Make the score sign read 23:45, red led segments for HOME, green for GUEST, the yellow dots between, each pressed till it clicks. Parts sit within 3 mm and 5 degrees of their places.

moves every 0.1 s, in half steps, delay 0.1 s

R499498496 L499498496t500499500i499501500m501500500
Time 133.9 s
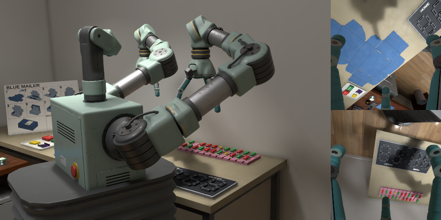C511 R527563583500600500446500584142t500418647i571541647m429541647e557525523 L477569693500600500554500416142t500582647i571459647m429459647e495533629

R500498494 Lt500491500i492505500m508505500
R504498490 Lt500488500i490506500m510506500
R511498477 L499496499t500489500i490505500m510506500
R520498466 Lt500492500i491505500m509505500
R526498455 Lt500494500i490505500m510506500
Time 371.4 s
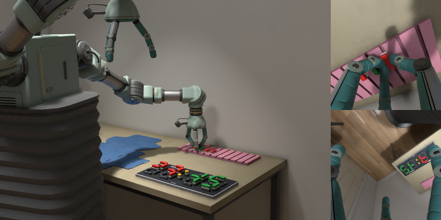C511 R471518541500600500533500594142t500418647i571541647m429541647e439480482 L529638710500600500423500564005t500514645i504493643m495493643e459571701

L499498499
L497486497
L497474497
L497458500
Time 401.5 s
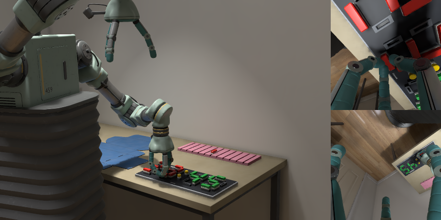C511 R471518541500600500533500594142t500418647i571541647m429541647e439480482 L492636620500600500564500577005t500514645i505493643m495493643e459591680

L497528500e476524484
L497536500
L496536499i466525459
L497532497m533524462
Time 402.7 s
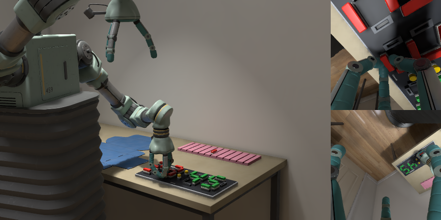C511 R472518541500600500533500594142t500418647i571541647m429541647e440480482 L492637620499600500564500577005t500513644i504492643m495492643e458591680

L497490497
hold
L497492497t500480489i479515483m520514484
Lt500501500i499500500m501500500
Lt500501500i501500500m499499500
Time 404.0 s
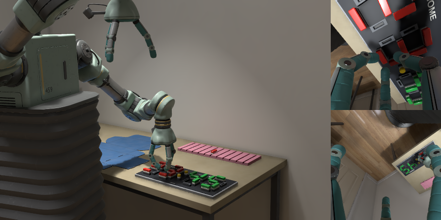C511 R471518541500600500533500594142t500418647i571541647m429541647e440480482 L495629624500600499557501582028t500523646i518488646m482488646e462586684

L584494617500430500500e487472544
L591496624500424500500i501500500m499500500e488476537
L593496625501424499500m499500500e497474528
L594496626501422499500e504476518
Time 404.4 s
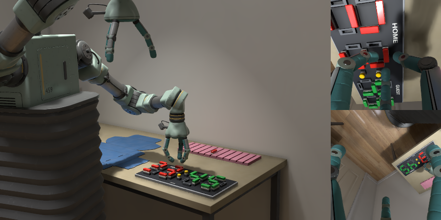C511 R471518541500600500533500594142t500418647i571541647m429541647e439480482 L509628642499600499522501598030t500523646i520488646m480488646e461580692

L593496625501424499500e513478510
L593496625501422499500e521480502
L593496625501424499500e531482492
L591496624501424499500e540482480
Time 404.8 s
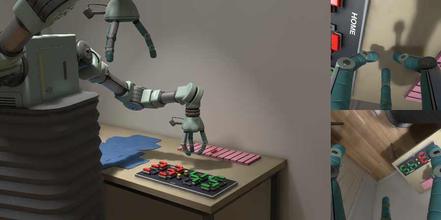C511 R471518541500600500533500594142t500418647i571541647m429541647e439480482 L525628663500600500478500598030t500523646i520488646m480488647e462576695

L593496622501424499500
L588500618501426499500
L583508609501430499500
L566512590501444499500
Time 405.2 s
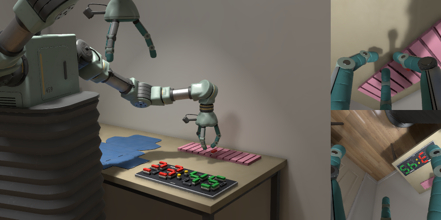C511 R471518541500600500533500594142t500418647i571541647m429541647e439480482 L540628683499600499439500579030t500523646i520488646m480488647e469573691

L543514558501462499500
L522510531501480499500
hold
L500500503
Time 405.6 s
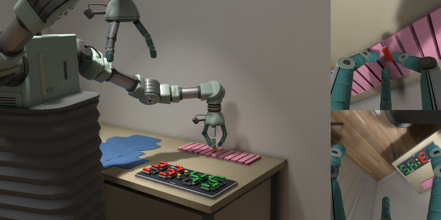C511 R471518541500600500533500594142t500418647i571541647m429541647e439480482 L548631693500600499423500564030t500523646i520488646m480488647e478568685

hold
hold
hold
L497512494
L497528494
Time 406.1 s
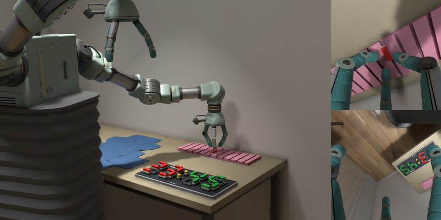C511 R471518541500600500533500594142t500418647i571541647m429541647e439480482 L548631694500600500423500564030t500523646i520488646m480488647e478568685

L496536493
L494528497
L496514499501502499500
L496504499
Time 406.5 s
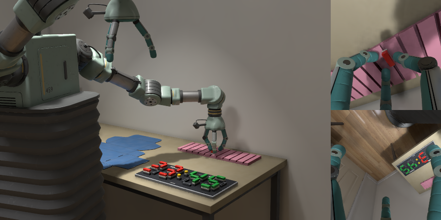C511 R471518541500600500533500594142t500418647i571541647m429541647e439480482 L549636693500600500423500564030t500523646i520488646m480488647e479569683

hold
hold
hold
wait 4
Lt500495500i496503500m504502500
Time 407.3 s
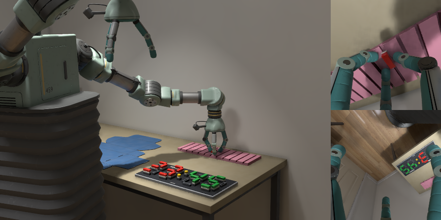C511 R471518541500600500533500594142t500418647i571541647m429541647e439480482 L549637693500600500424500565030t500523646i520488646m480488647e479569683

hold
Lt500495500m504502500
Lt500495500i496502500m504503500
Lt500495500i496502500m504503500
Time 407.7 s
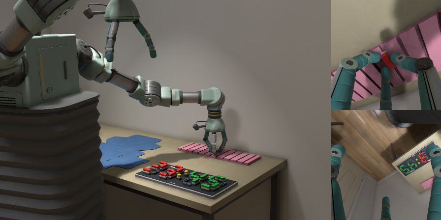C511 R471518541500600500533500594142t500418647i571541647m429541647e439480482 L549637693500600500424500565021t500518647i517491647m483490647e479569683

Lt500501500i496503500m504503500
Lt500501500i495503500m500500499
Li495504499m500500499
L494496497i495503499
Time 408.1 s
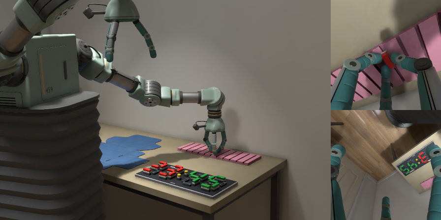C511 R471518541500600500533500594142t500418647i571541647m429541647e439480482 L549637693500600500424500565017t500518647i513492647m486492647e479569683

Lt500491496i490506495m509506496
Lt500475486i474516479m527516481
Lt500464475i463523461m539523463
L496498499t500462470i466524459m535522462
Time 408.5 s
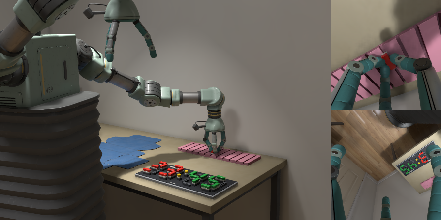C511 R471518541500600500533500594142t500418647i571541647m429541647e439480482 L548637693500600500424500565006t500516646i505494644m493494643e478570683

L496504499t500463471i465524458m535523461
L497506497t500464472m534523461
L497502497t500465473
L496492499
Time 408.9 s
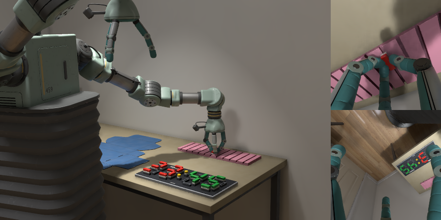C511 R471518541500600500533500594142t500418647i571541647m429541647e439480482 L548638693500600500424500565005t500514645i504493643m495493643e479570683

L496480499
L496466499
L496450499
L496452499
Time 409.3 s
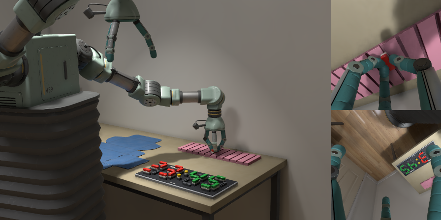C511 R471518541500600500533500594142t500418647i571541647m429541647e439480482 L548636693500600500424500565005t500514645i504493644m494493643e478569683

hold
L496482499
hold
hold
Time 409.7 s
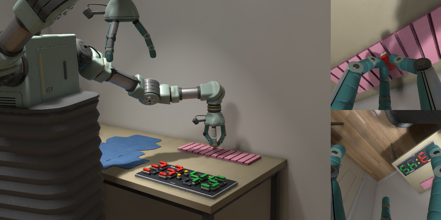C511 R471518541500600500533500594142t500418647i571541647m429541647e439480482 L548631693500600500424500565005t500514645i504493644m494493643e478568685

hold
L487484493500510500500
L476474484500524500500
L455468471500550500500
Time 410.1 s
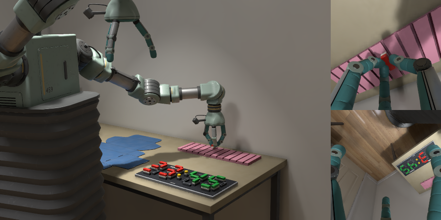C511 R471518541500600500533500594142t500418647i571541647m429541647e439480482 L548630693500600500425500566005t500514645i504493644m494493643e477568685

L438474460500572500500
L424482451500590500500
L417490444499598501500
L416494443499602501500e443518536
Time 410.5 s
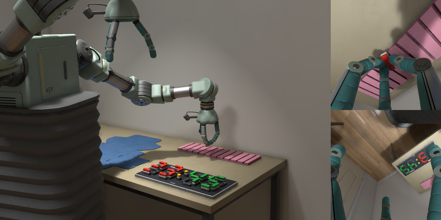C511 R471518541500600500533500594142t500418647i571541647m429541647e439480482 L539627687501600500457500590005t500514645i504493644m494493643e469571693

L416498443499604501500
L416498443499604501500
L416498443500604500500
L414496441500604500500e456510521
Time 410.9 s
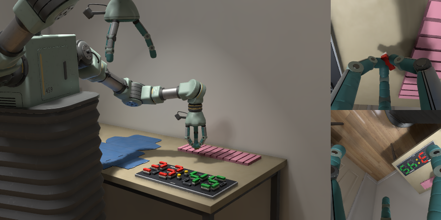C511 R471518541500600500533500594142t500418647i571541647m429541647e439481482 L525627677500600500514500599005t500514645i504493644m494493643e459573699

L414498441500604500500e460514514
L414496441499604501500e463514511
L416496443500604503500e466514508
L416498443501604501500
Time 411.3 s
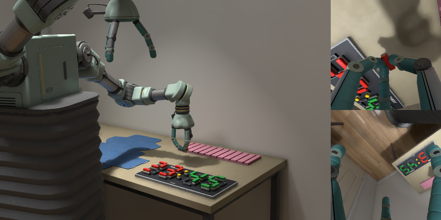C511 R471518541500600500533500594142t500418647i571541647m429541647e439480482 L511626668500600500567500574005t500514645i504493644m494493643e451574703

L416498443500604500500
L416498443500602500500e473516501
L416498443499602501500e476518498
L416498443499604501500e479520493
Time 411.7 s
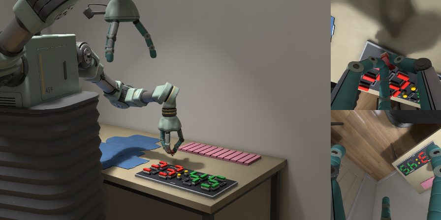C511 R471518541500600500533500594142t500418647i571541647m429541647e439480482 L498626659500600500597500525005t500514645i504493644m494493643e446576705

L416498443500604500500e480520491
L416496443500604500500e485520490
L418498443500600500500e487522484
L428504450501588501500e489526483
